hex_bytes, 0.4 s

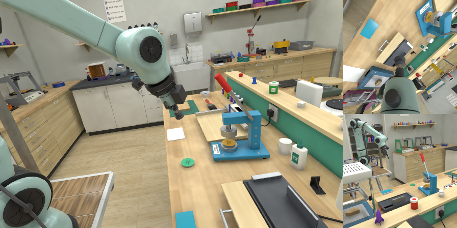R -5 205 465, 30 91 27, 39 -38 84, 40. Camera 1423, -5 39 92, 99 13 0

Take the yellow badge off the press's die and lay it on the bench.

947A05C366B071AA2A000
